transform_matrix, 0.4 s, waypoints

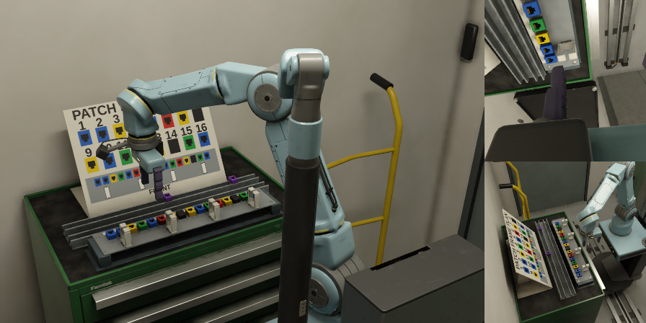R 460 245 205, -1 0 -100, -100 0 1, 72. Base. Camera -706 669 886, 77 -45 -46, -50 -87 1
matrix: -0.002 -1.000 -0.008 0.460 -1.000 0.002 -0.002 0.245 0.002 0.008 -1.000 0.205; gripper: 0.072
base: 0.000 0.000 0.000

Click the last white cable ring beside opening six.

done
